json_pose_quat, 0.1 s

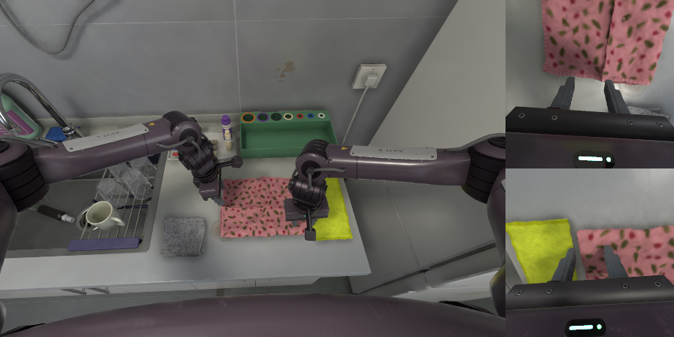R 392 -168 35, 0 -12 -99, 0 99 -12, 42. L 484 78 59, 0 -17 -98, -100 -1 0, 45. Base. Camera 128 -3 721, 56 -3 -83, -5 -100 0
{"right": {"position": [0.392, -0.168, 0.035], "rotation": [0.002, -0.002, 0.998, -0.059], "gripper": 0.042}, "left": {"position": [0.484, 0.078, 0.059], "rotation": [0.062, 0.708, -0.701, 0.062], "gripper": 0.045}, "base": [0.000, 0.000, 0.000]}

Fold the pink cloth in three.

{"right": {"position": [0.392, -0.170, 0.023], "rotation": [0.002, -0.004, 0.998, -0.059]}}
